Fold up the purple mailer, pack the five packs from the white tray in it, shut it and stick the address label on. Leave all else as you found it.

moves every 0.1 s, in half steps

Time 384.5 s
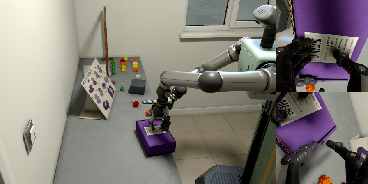C530 R527723570429560464431432523016t500483644i523603629m500516647r477602629e616694668 L533726547493600498405493471043t500532645i523471646m500471646r477470646e581626496

L490512495i500499500
L479510492m500499500
L467510489
L461510485r500504500
L456508482r500506500
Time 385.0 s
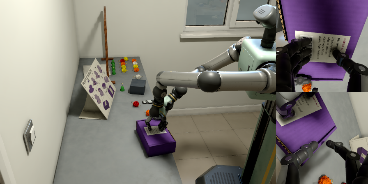C530 R527723570429560464431432523016t500483644i523603629m500516647r477602629e615694668 L527725546494600499405494471044t500532645i523469646m500470646r477466646e580627499

L454508482i500502500
L454508484r500506500
L456506484m500503501
L471508488r500503501
hold
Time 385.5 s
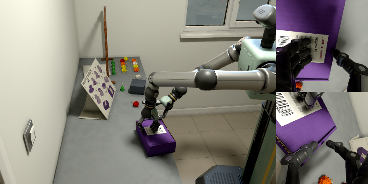C530 R527723570429560464431432523016t500483644i523603629m500516647r477602629e615694668 L517725543494600499405494471045t500532645i523469646m500468646r477471646e578628505

Lr500501501
Rt500483503
R506516499t500481503m500502500 L498506496t500502500i500498500m500501500r500499500
R506502499t500477503m500505500 L500486496t500505500i500494500m500497500r500494500
R506484501t500472502m500508500 L506468496t500509500i500491500m500493500r500490500
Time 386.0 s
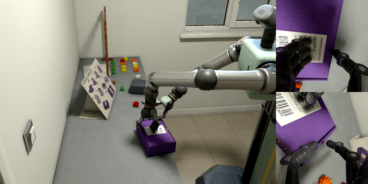C530 R527723571429561464430432523019t500481644i523603629m500518647r477602629e615694668 L516724542494600498405494471047t500533645i523469646m500468647r477469647e579628504

R508470505t500469501m500511500e494492501 L536464501499506506500t500511500i500489500m500489500r500488500
R509462515t500469498m500512500 L570476502497512510500t500512500i500488500m500488500r500488500
R511458537t500474496m500512500 L589488503497514512500e523478436
R511456557t500498499 L591496504497516512500i500495500
R510456569t500511501 L591498506497516512500
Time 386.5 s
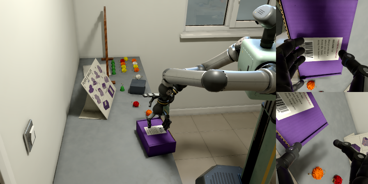C530 R529713578429561465430432522069t500446644i523603629m500533647r477602629e616693672 L532719542484599497403484481073t500546645i523455646m500455647r477455647e584621489

R508456574t500516501e510482543 L587502505497514512500
R508456572500500500500t500513501 L562518501496508522500
R510460565 L532536499495504533500
R506476542t500504500 L510538497496502528500
L492528497498500518500
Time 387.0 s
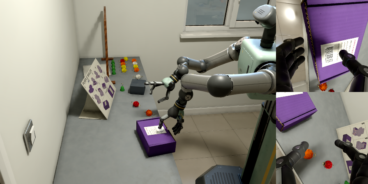C530 R531703595429561464430432522055t500462645i523603629m500535647r477602629e620689682 L545724543465593495407464488074t500547645i523455646m500454647r477455647e586624482

L475516494
L467508495
L463502495
R504498500 L461498495e497496508
L459498495e497496508
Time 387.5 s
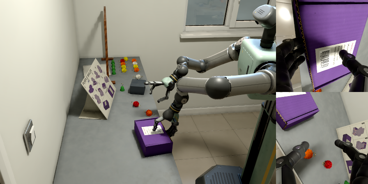C530 R531703595430561464430432522054t500463645i523603629m500535647r477602629e619689682 L536727541460592495409460488074t500547645i523453646m500454647r477455647e586625484

L463498495i500502500
L480500498i500503500
L494498499
hold
Li500501500
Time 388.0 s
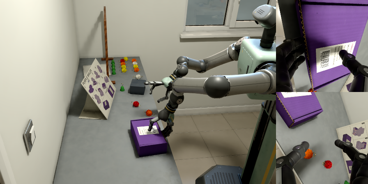C530 R531703595430561464430432522054t500463645i523603629m500535647r477602629e619688682 L531727541460592495409460488075t500547645i523454646m500454647r477455647e585626484

hold
hold
R502498500 L500500500i500500501
R504496500
hold
L502498500i500501500
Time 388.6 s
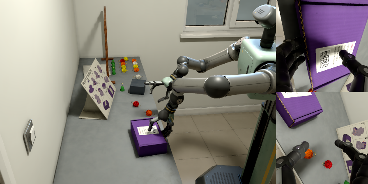C530 R531703595429561464430432522054t500463645i523603629m500535647r477602629e619688682 L531727541460591495409460488075t500547645i523454647m500454647r477455647e585626484

hold
hold
L516482501t500504500i500497499m500496500r500496500
L530462501502500496500t500508500i500493499m500493500r500493500
L527434490503500488500t500511500i500490500m500490500r500490500
L520414472502500480500t500511500i500490500m500490500r500490500
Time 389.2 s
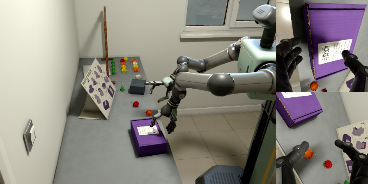C530 R531703595429561464430432522054t500463645i523603629m500535647r477602629e619688682 L535717539465594496407465488089t500554645i523446647m500447647r477447647e587621481

L525414446502500480500
L537426421503500484500
L546436406501500486500e562470426
L550438401501500488500e570460432
L550440401501500488500e573466438
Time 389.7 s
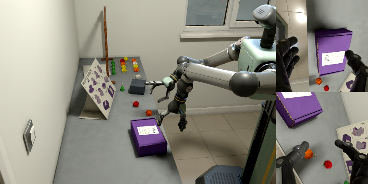C530 R531703595430561464430432522054t500463645i523603629m500535647r477602629e619688682 L546698516478598498403478488100t500559645i523442646m500442647r477442647e603611463

L547446412501500488500e570470448
L529468445e540480475
L509488483500498496500
hold
hold
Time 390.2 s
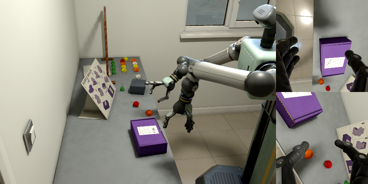C530 R531703595430561464430432522054t500463645i523603629m500535647r477602629e619688682 L551693507483599498402483487100t500560645i523442646m500442647r477442647e613607456

hold
hold
L506496499
hold
hold
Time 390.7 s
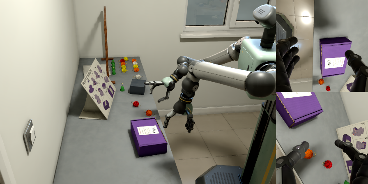C530 R531703595429561464430432522054t500463645i523603629m500535647r477602629e619688682 L551693506483599498402483487100t500560645i523442646m500442647r477442647e613607456

hold
hold
hold
hold
hold
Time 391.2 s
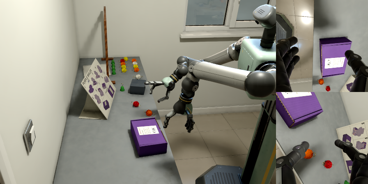C530 R531703595429561464430432522054t500463645i523603629m500535647r477602629e619688682 L551693506483599498402483487100t500560645i523442646m500442647r477442647e613607456

hold
hold
hold
hold
hold
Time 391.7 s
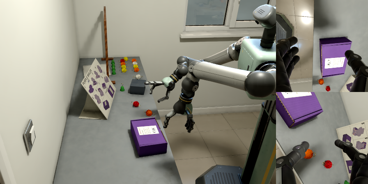C530 R531703595429561464430432522054t500463645i523603629m500535647r477602629e619688682 L551693506483599498402483487100t500560645i523442646m500442647r477442647e613607456

done
